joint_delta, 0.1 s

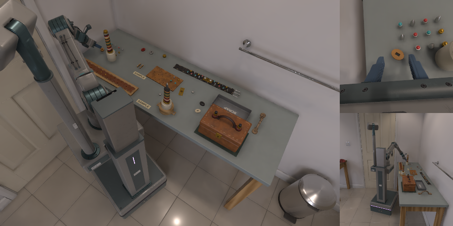R joints 7 56 -13 80 -45 36 -80, 674 -290 62, 12 -61 -78, -98 -21 1, 49. Torso joints 527. Base. Camera -650 170 1118, 42 -38 -82, -64 -77 3

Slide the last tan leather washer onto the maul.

R508514500488500495498500 B500500500
